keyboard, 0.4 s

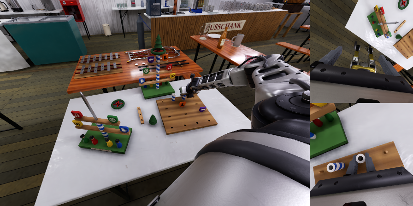R 211 535 621, -6 82 57, 99 0 11, 22. L -306 95 119, 0 100 0, 79 0 61, 110. Base. Head -38 45. Camera 596, 0 71 71, 100 0 0

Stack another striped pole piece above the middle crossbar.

R> a7 r43 s6 q1 j1 x21
